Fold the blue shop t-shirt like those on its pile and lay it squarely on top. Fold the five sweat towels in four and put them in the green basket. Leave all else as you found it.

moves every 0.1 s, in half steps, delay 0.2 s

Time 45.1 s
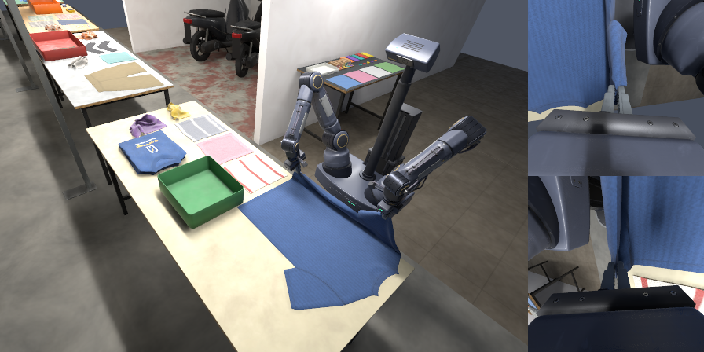C540 R564741555533590528431544443004e565628584 L645717457523596519574471561006e691620476

L503498503
hold
hold
hold
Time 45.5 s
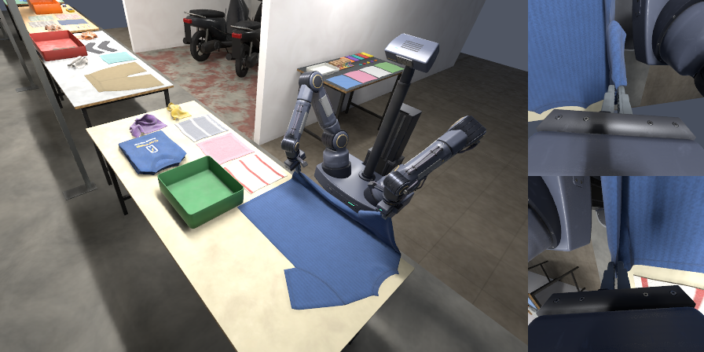C540 R564740555533590528431544443004e565627584 L645717457523596519574471561006e691620476

hold
hold
hold
R498500499501500498500 L494502495501500498500
R495502496503500497500 L486504489504500495500
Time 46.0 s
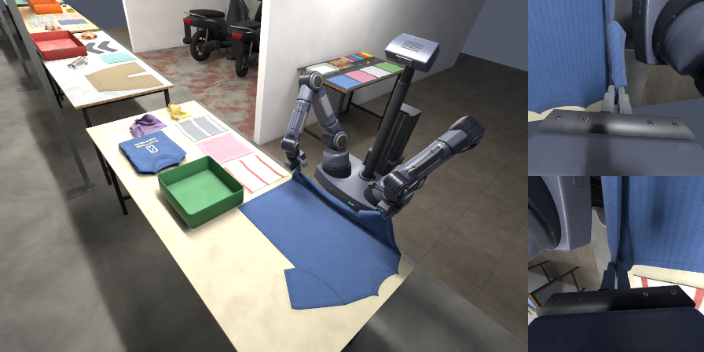C540 R564740555534590528431544443004e565628584 L645717457523596519574470561006e691620476

R494502495505500494500 L480506483505500494500
R491502495505500494500 L480506483505500494500
R491502495505500494500 L477506484505500494500
R492502494505500494500 L476508482505500494500
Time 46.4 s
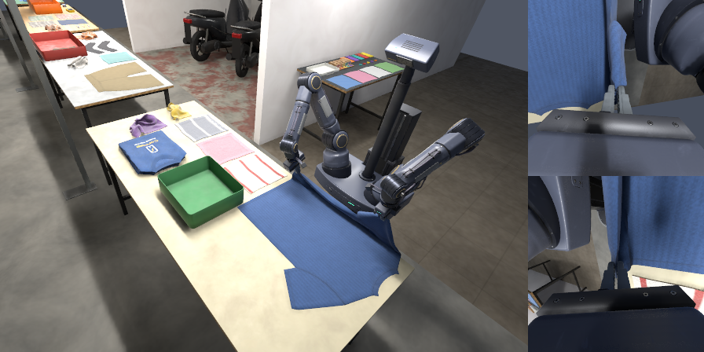C540 R563741554536589530432547444004e562629582 L642718455525594521573467560006e687621471

R491504492505500494500 L474512478505500494500
R491504492505500494500 L474514478505500494500
R491504492505500491500 L471516479506500492500
R491504492505500491500 L469518477508500491500
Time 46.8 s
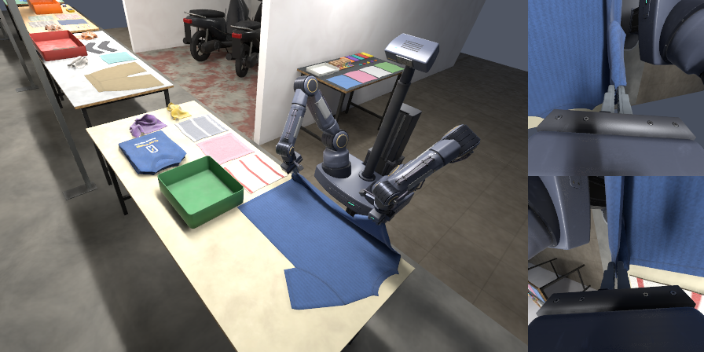C540 R561742552540586533434552445004e558632579 L637720451530592525571461559006e679623463

R488506493506500492500 L469522477508500491500
R489506494508500494500 L471526476508500491500
R492506494508500491500 L471528476508500491500
R491506492506500492500 L472530477508500491500
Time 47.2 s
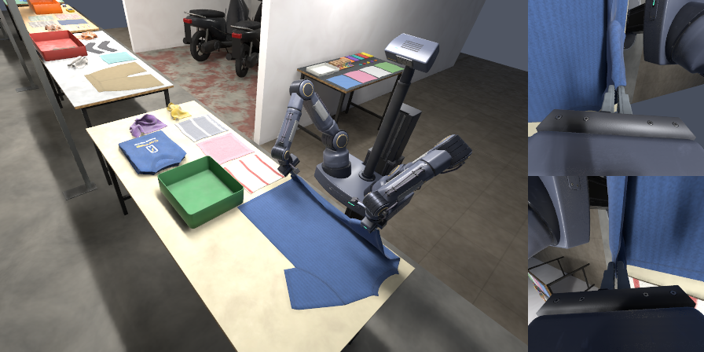C540 R559743550545582537437558448004e554635575 L630724446536589530568453556006e669629453

R491508492506500492500 L473534480506500489500
R492508494506500492500 L475534480506500489500
R494508495506500492500 L477534481508500491500
R494508495506500492500 L477534484508500491500
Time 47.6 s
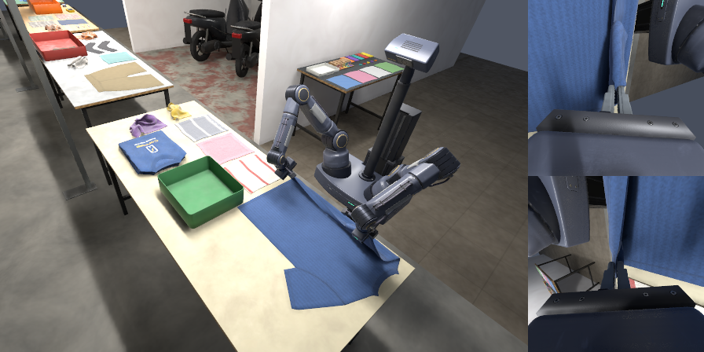C540 R556744548549577541441564451004e549640571 L624731440542584535564445553005e658637445

R494510495505500494500 L479532485506500492500
R495510496504500495500 L483530486506500492500
R495508496504500495500 L485530487506500492500
R495508496504500495500 L486528489505500494500
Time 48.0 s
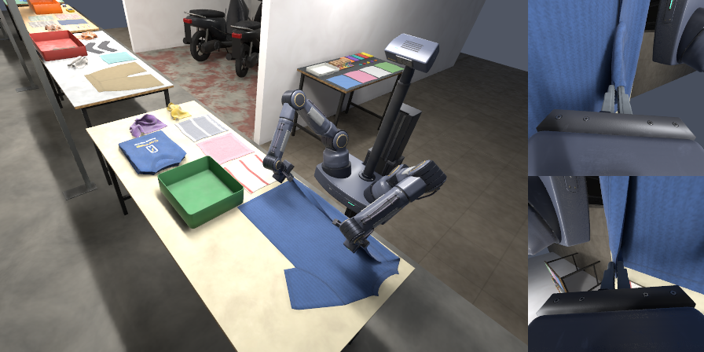C540 R555747547553572544444569454004e545645567 L618738436548578540560438550005e649646439

R497508497504498495500 L486526491505500494500
R497508497504500495500 L488524493505500494500
R497506497503500497500 L491522492504500495500
R498506499503500497500 L492518494503500497500
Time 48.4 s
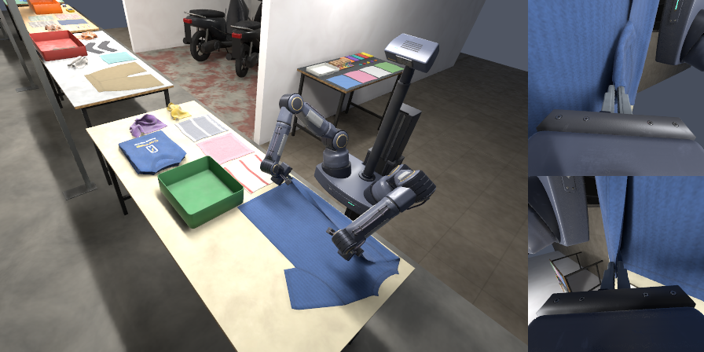C540 R554749546555569546447572456004e543648565 L615744434552574543557433547005e642655435

L495512496503500497500
hold
hold
hold
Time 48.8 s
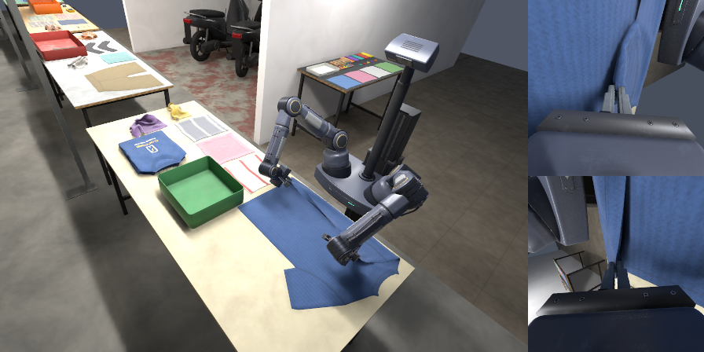C540 R553750545557567548449574457004e541651563 L613748432554571545555430545005e638661434

hold
hold
R502500501503500497500 L500502500503500497500
R500502500505500494500 L497504497505500494500
R500502500506500492500 L497506497508500491500
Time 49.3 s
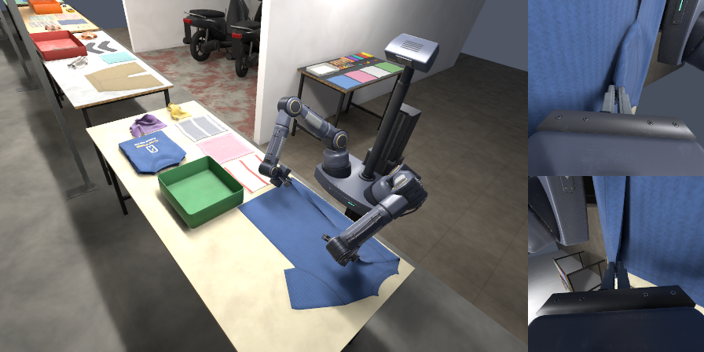C540 R553750545557567548449574457004e541651563 L613748432554570545554429545005e638661434

R500502500506500492500 L497508497508500491500
R502502501506500492500 L497508497506500492500
R502502501505500494500 L497506497506500492500
R502500501504500495500
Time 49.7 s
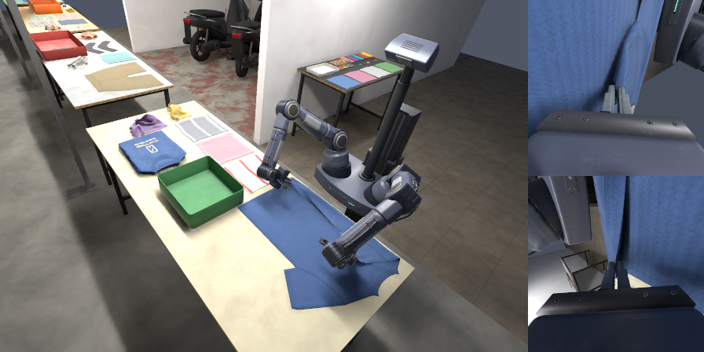C540 R553751545561561551453579461004e540654561 L612750431559564549550424541005e635666433

hold
L502498501
hold
R502500501500500500522 L502500501500500500521
hold
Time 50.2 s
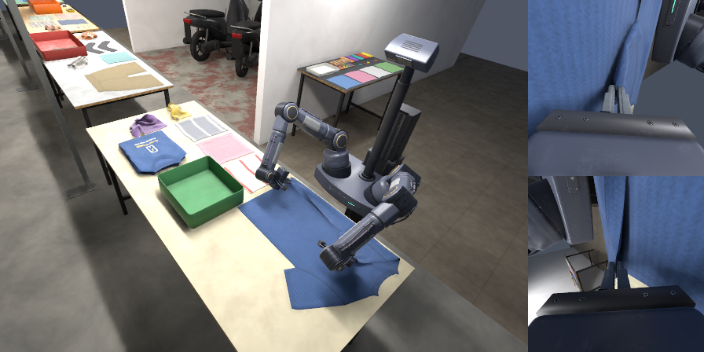C540 R553751545562558552455581463004e538656560 L612751431560562551547421539005e633670432

L502498501
hold
hold
R502498501
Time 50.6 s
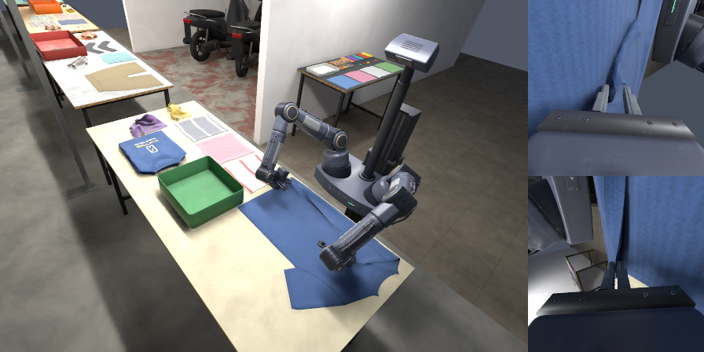C540 R553751545562558552455581463004e538656560 L612751431560561551547421539026e633670432

hold
hold
R497498497499500502500 L497498497499500502500
R492498494497500503500 L492498494
R489498491497500503500 L489498491497500503500
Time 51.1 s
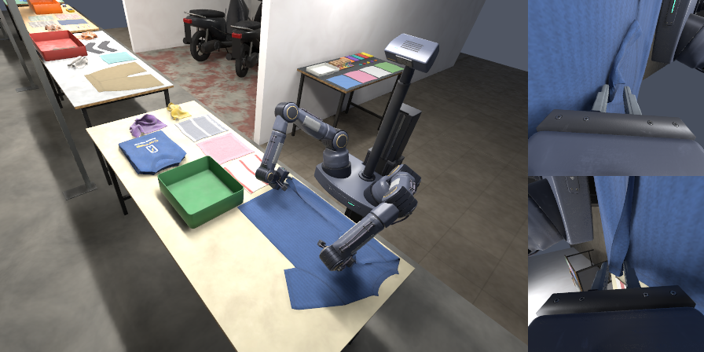C540 R553751545562558552455581463026e538656560 L611751431560562551547421539026e633670432

R485498490497500503500 L486498489496500505500
R485496487496500505500 L485496487496500505500
R485494487496500505500 L485494487497500503503
R483492486496500505500 L485492487496500505500
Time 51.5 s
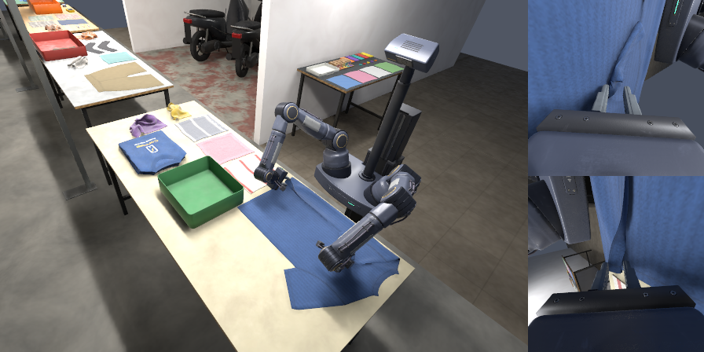C540 R550751543561561551453579461026e538656559 L609751428559564549549423541026e632671433

R482488485496500505504 L483488486495500506504
R481484482492500509500 L480484483492500509500
R481480482489500514506 L478480482490500512500
R481478482487500515500 L478478482489500514500
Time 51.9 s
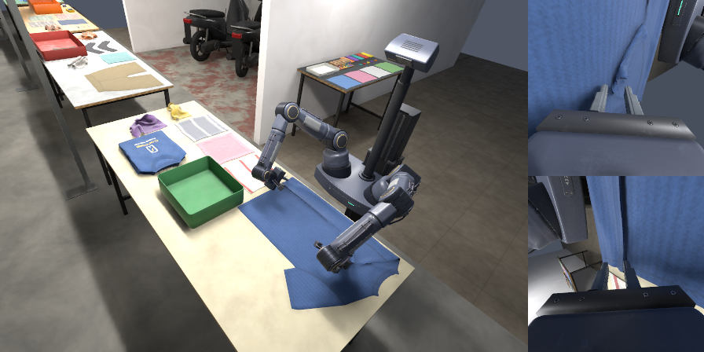C540 R546749540559564549451577459026e539655559 L605749425557567548552426543030e631671433

R481476482489500514500 L478476482487500515504
R483476483489500514500 L479476485489500514500
R483476483490500512504 L480476486490500512500
R486478486491500511500 L482476488491500511500
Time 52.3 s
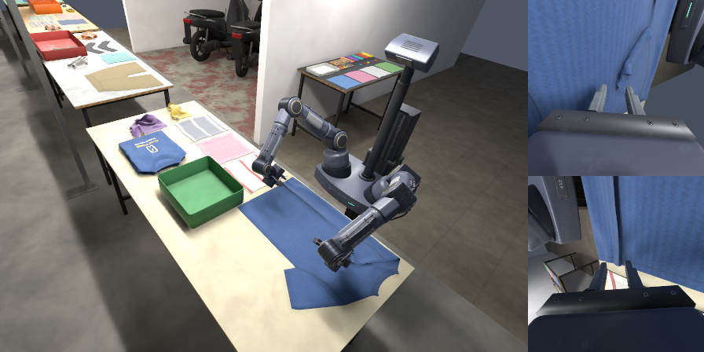C540 R541744535551574543443567452032e542650561 L600744421549577541559436549034e632667434

R489482488492500509500 L486480489492500509500
R494488495 L494488495495500506500
R498494499
hold
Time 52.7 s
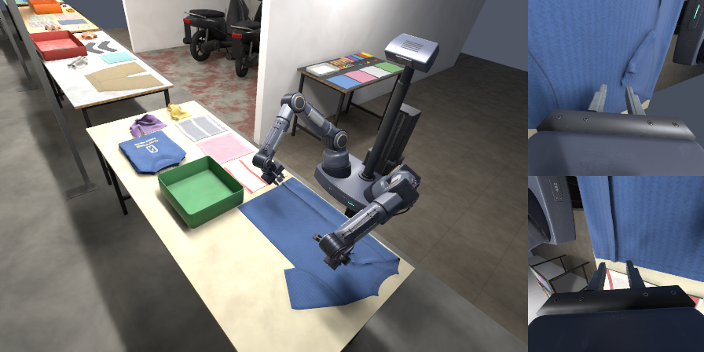C540 R538740532546581538438559448036e545646563 L596740418543583536563444553034e633663436

hold
L511498512495494503504
L522500523489488504506
L530498530485482506500
